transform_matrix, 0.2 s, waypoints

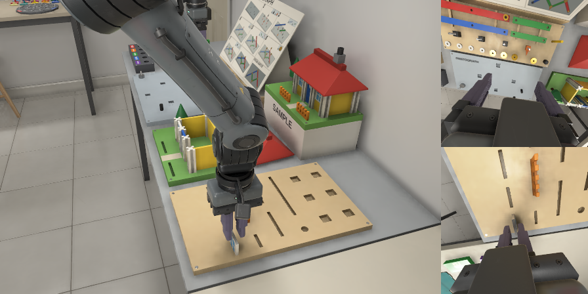R 184 -432 50, 0 0 -100, 100 0 0, 17. L 300 280 196, 0 0 -100, 0 -100 0, 94. Base. Camera 2 -941 611, 24 80 -55, 95 -30 -1
right matrix: -0.001 1.000 -0.001 0.184 1.000 0.001 -0.001 -0.432 -0.001 -0.001 -1.000 0.050; gripper: 0.017
left matrix: 1.000 0.000 0.000 0.300 0.000 -1.000 0.000 0.280 0.000 0.000 -1.000 0.196; gripper: 0.094
base: 0.000 0.000 0.000

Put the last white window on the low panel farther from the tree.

right matrix: 0.000 1.000 0.000 0.185 1.000 0.000 -0.002 -0.432 -0.002 0.000 -1.000 0.050
